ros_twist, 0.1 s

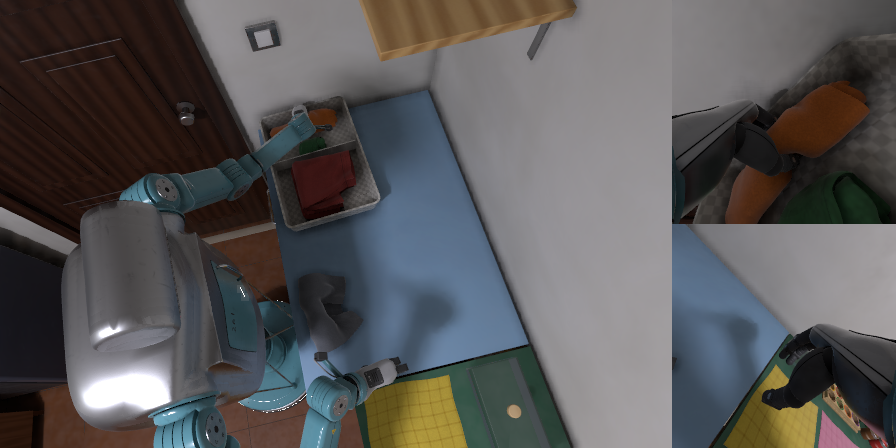R 406 -237 993, 11 1 -99, 99 0 11, 56, tips 15 11 124, 21 82 125, 4 82 125. L 445 636 826, 0 14 -99, -4 -99 -14, 19, tips 15 -29 124, 21 -64 126, 4 -62 126. Base. Camera 363 -256 2044, 5 37 -93, 95 -32 -7

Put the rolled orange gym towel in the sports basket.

right_twist: {linear: {x: 0.000, y: 0.000, z: 0.000}, angular: {x: 0.00, y: 0.00, z: 0.00}}
right_gripper: {position: 0.056}
right_thumb: {thumb_x: 0.000, thumb_y: 0.000, thumb_z: 0.000}
right_index: {index_x: 0.000, index_y: 0.000, index_z: 0.000}
right_middle: {middle_x: 0.000, middle_y: 0.000, middle_z: 0.000}
left_twist: {linear: {x: -0.001, y: -0.013, z: 0.001}, angular: {x: 0.00, y: 0.00, z: 0.00}}
left_gripper: {position: 0.051}
left_thumb: {thumb_x: -0.002, thumb_y: 0.037, thumb_z: -0.003}
left_index: {index_x: 0.000, index_y: -0.027, index_z: 0.000}
left_middle: {middle_x: 0.004, middle_y: -0.033, middle_z: -0.003}
cmd_vel: {linear: {x: 0.000, y: 0.000}, angular: {z: 0.00}}
